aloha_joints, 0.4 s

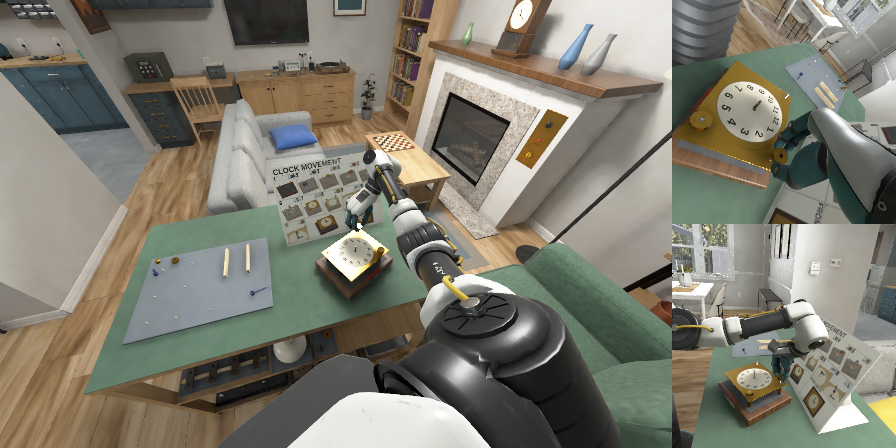R joints 38 38 61 68 -110 -94, 463 -440 114, 1 1 -100, 5 100 1, 17, tips 15 29 125, 24 61 126, 6 62 125, -10 42 56, -22 41 51. Torso joints 444. Base. Head -35 46. Camera 58 -53 698, 57 -40 -72, -58 -81 0
[0.670, 0.666, 1.061, 1.194, -1.918, -1.641, 0.18, 0.015, 0.029, 0.125, 0.024, 0.061, 0.126, 0.006, 0.062, 0.125, -0.010, 0.042, 0.056, -0.022, 0.041, 0.051, 0.444, 0.000, 0.000, 0.000, -0.619, 0.800]

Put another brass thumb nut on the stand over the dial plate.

[0.672, 0.660, 1.041, 1.184, -1.909, -1.658, 0.02, 0.016, 0.044, 0.120, 0.022, 0.053, 0.123, 0.006, 0.055, 0.122, -0.010, 0.042, 0.057, -0.021, 0.041, 0.051, 0.444, 0.000, 0.000, 0.000, -0.618, 0.800]
